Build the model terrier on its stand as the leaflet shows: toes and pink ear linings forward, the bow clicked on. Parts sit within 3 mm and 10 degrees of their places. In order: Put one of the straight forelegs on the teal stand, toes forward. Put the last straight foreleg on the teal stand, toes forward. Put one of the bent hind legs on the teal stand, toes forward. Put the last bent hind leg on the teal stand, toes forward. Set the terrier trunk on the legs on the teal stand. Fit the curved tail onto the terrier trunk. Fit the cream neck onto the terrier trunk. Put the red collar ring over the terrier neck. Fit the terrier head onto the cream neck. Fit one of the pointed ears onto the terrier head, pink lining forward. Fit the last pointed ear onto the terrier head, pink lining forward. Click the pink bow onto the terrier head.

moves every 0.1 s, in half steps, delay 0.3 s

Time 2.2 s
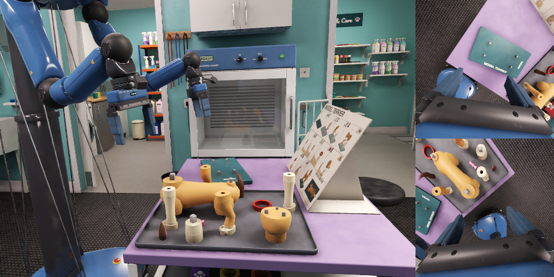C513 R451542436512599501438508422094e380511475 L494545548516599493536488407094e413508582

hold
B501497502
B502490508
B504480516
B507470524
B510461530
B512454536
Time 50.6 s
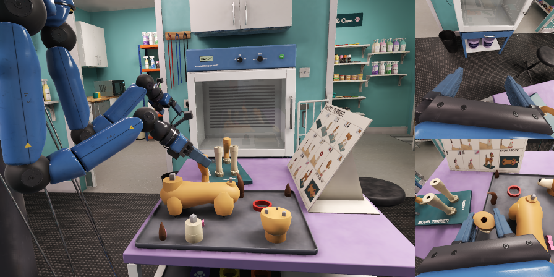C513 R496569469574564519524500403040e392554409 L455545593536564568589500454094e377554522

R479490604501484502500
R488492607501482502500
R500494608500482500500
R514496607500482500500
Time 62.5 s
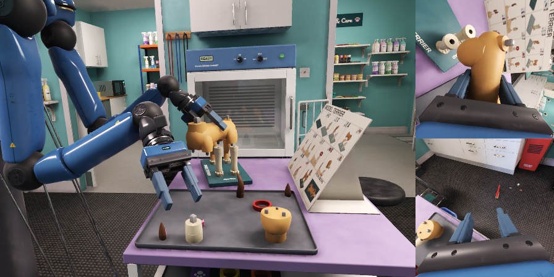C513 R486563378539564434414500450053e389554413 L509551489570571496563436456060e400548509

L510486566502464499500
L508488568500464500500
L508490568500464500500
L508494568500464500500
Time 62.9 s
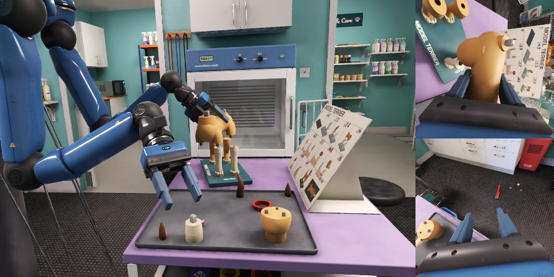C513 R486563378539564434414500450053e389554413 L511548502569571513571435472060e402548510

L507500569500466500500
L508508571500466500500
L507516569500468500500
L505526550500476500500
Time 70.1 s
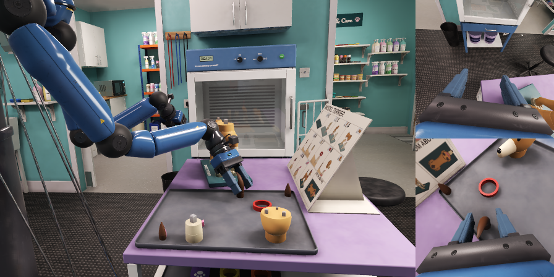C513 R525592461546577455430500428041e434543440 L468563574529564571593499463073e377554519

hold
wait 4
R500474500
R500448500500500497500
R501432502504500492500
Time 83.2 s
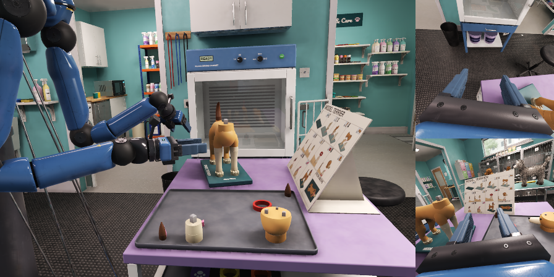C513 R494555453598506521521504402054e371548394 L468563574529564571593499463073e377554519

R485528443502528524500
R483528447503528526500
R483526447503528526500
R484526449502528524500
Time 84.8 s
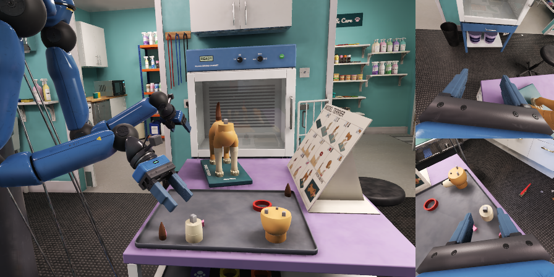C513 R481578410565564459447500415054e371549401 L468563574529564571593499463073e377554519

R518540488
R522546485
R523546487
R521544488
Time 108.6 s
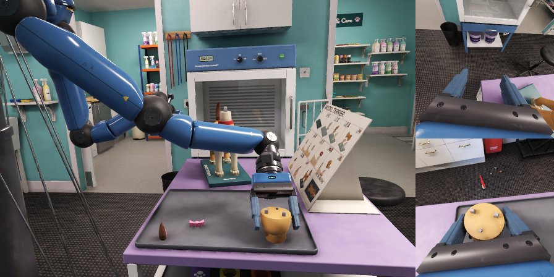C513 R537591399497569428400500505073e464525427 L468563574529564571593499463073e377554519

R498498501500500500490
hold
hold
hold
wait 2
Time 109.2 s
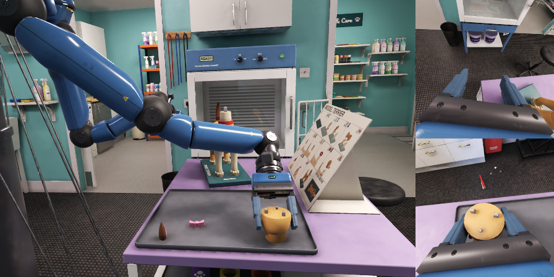C513 R537591399496569428400500505071e464525427 L468563574529564571593499463073e377554519

R499496498 L500496500
R499486498e499488498 L500486500e500486500
R500472500e500470500 L500472500e500472500
R500460500e500462500 L497460500e500462500
R498450501e494466499 L497452500e503460500
R498450501e494466499 L498452501e503460500
R500456500e499462498 L500458500e503460500
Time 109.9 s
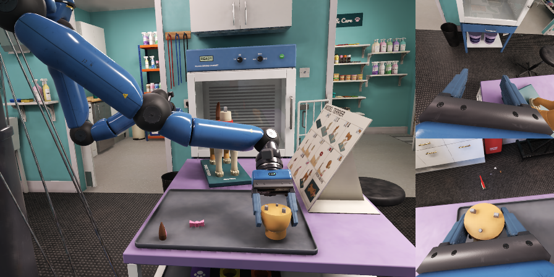C513 R537588399497569428400500505071e464522427 L468559574529564571593499463073e378551519

R500460500e500460500 L500460500e500460500
R500458500e500460500 L500460500e500460500
R500458500e500460500 L500460500e500460500
R500460500e500460500 L499462498e500460500
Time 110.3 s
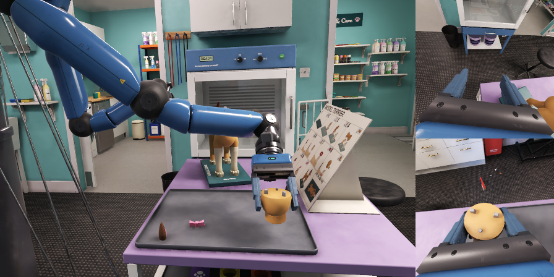C513 R537577399497570428400500505071e463514427 L468549574529564571593499463073e378542519

R500462500e500460500 L497462500e500460500
R499460498e500462500 L498460501e500460500
R497458500e499462498 L500460500e500460500
R498460501e500460500 L500460500e500460500
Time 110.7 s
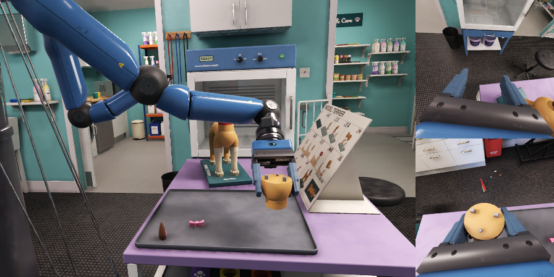C513 R537569399497569428400500505071e463506427 L468541574529564571593499463073e378534519

R500464500e503458500 L500464500e499460498
R500472500e506454501 L498474501e494462499
Re506472501 L497488500e496478498
hold
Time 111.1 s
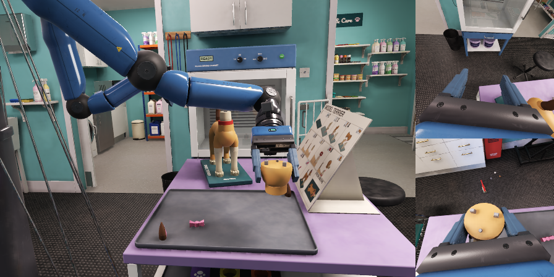C513 R537560399496569428400500505071e463497427 L468532574529564571593499463073e378525519

hold
hold
hold
R500492513505498483500 L500498500
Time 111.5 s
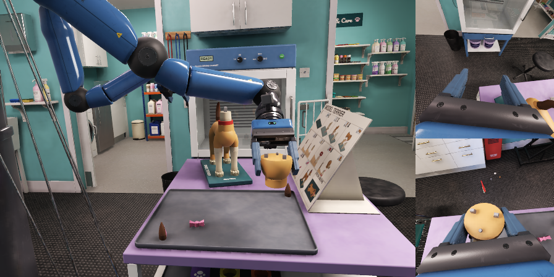C513 R537557399496569428400500505071e464491427 L467529574529564571593500463073e377520519

R502486524508498468500
R495480532511502466500
R496476539514506466500
R495480542518510468500
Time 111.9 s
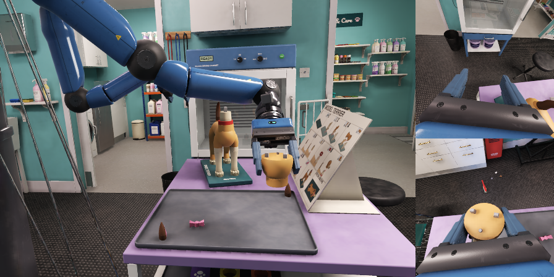C513 R537556400500571429400505504071e461494427 L468529574529564571593500463073e377520519

R497482538520512471500
R498484535521514472500
R496486534521516475500
R495486532522518477500
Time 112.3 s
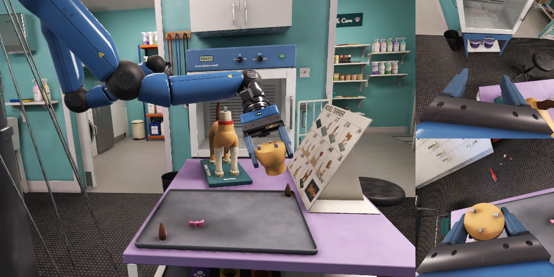C513 R536552408517575436405530510071e449504426 L467528574529564571593499463073e377520519

R495484529524520478500
R494486531525520480500
R495486532526520481500
R496484534526520481500
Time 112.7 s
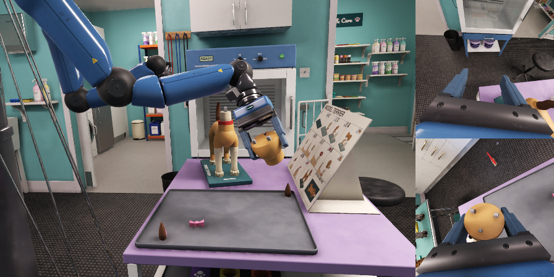C513 R536549417526582448416546530071e443508426 L468528574529564571593500463073e377520519

R495484535527520483500
R495486535527520483500
R495484535527520486500
R493482536528520487500
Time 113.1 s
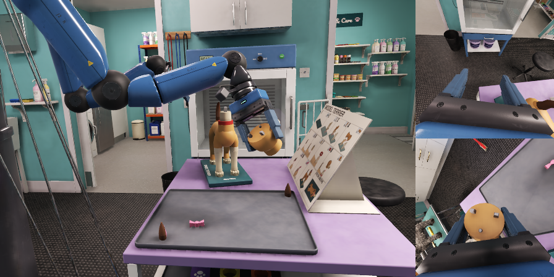C513 R535546423530586459428549549071e441509426 L468528574529564571593499463073e377520519

R493484536528522487500
R493484536528522490500
R494482538529522492500
R494482538531522493500
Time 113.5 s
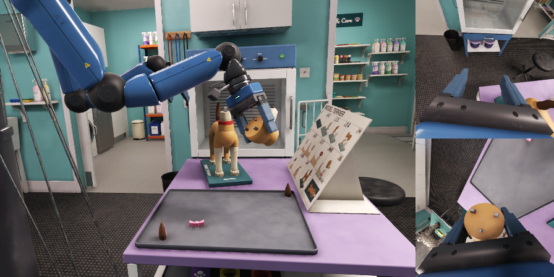C513 R533542432536590474445542572071e438510425 L468528574529564571593499463073e377520519

R493482539529522495500
R493482539530522496500
R493482539532522498500
R491480540530522499500
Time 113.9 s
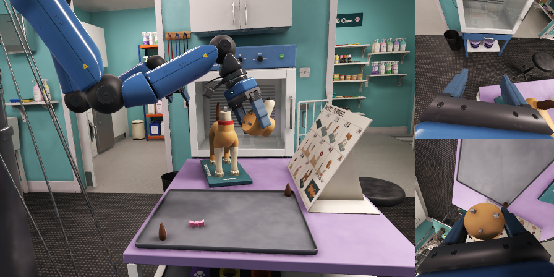C513 R532539439538592486459530586071e437511425 L468528574529564571593499463073e377520519

R491480540530522502500
R491482540531522503500
R491482540529522505500
R490480542529522507500
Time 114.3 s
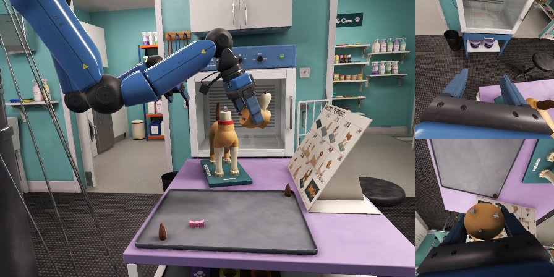C513 R530535449538592503477506597071e437511426 L468528574529564571593499463073e377520519

R491480543529522507500
R491482543529520510500
R490482542528520513500
R490482542528522513500
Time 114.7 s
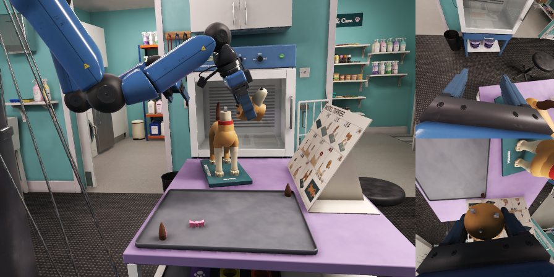C513 R529531459536592517495483598071e438510426 L468528574529564571593499463073e377520519

R488480543527522514500
R488480543527520517500
R488482543526518520500
R488482543523518522500
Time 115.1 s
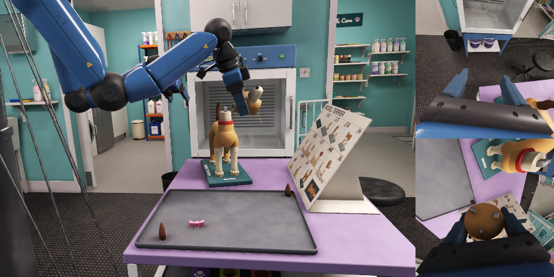C513 R527528467532590530511465593071e439509427 L468528574529564571593499463073e377520519

R490482542522518524500
R489482540522518524500
R487482541521518526500
R487482541520518528500
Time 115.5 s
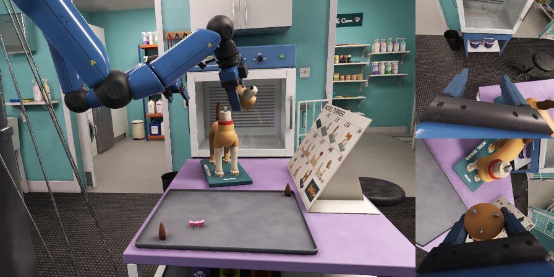C513 R524523478523587544533451580071e443507429 L468528574529564571593499463073e377520519

R487484541518516529500
R486486540517514530500
R487484538514514530500
R487486538511514532500
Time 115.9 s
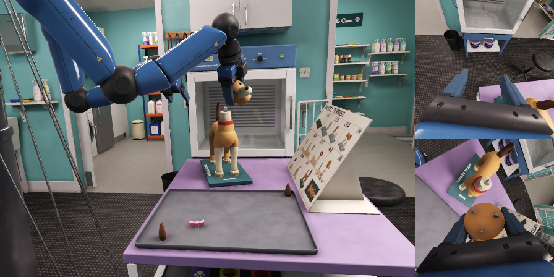C513 R522520486514583553552448568071e446505430 L468528574529564571593499463073e377520519

R487488538509514534500
R488490536509514534500
R488490536508512535500
R486492537505510535500
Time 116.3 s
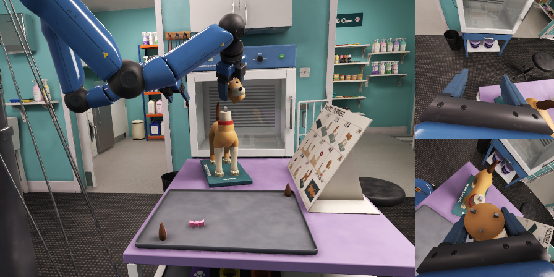C513 R519517496499579562572458555071e451501434 L468528574529564571593499463073e377520519

R485496538502508534500
R486506537499506534500
R488514533495504532500
R491516520494502525500
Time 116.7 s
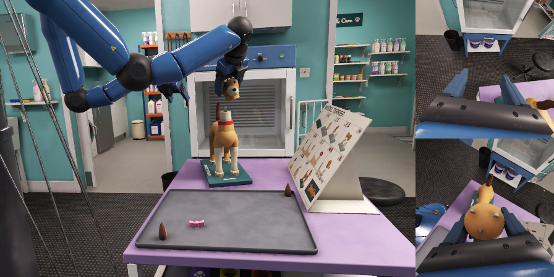C513 R516515503486574566585474547071e454498436 L468528574529564571593499463073e377520519

R493514508495500517500
hold
R499500498
hold
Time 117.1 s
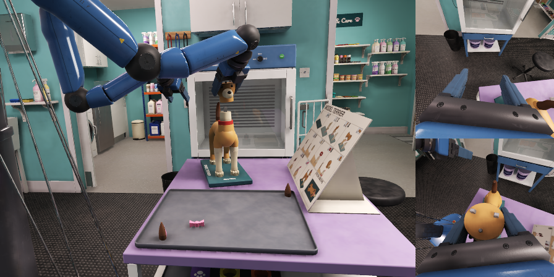C513 R514519510470570564590498544071e459491441 L468528574529564571593499463073e377520519

hold
R498510501501502502500
R497522500
R499524498
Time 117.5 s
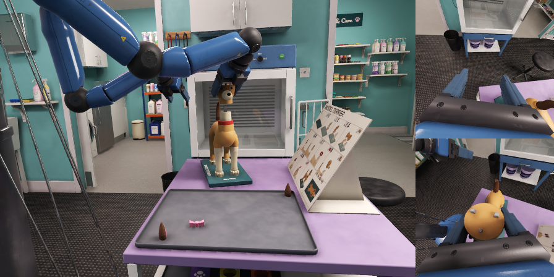C513 R513519510468570564590500544071e460491441 L468528574529564571593499463073e377520519

R500518500
R500510500
hold
hold
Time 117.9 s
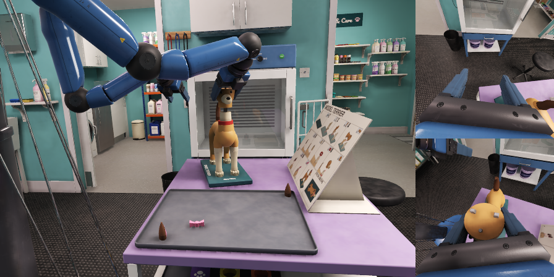C513 R513523510468569565590500544071e459492440 L468528574529564571593499463073e377520519

hold
hold
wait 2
R497498500
hold
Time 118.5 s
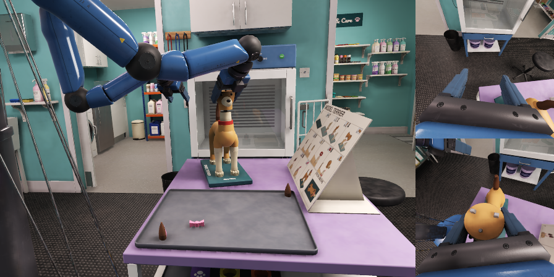C513 R513524510468569565590500544071e459492440 L468528574529564571593499463073e377520519

hold
R500498500
R500500500
R500506500
R497512500500498500500
R497512500
R500508500500500500512
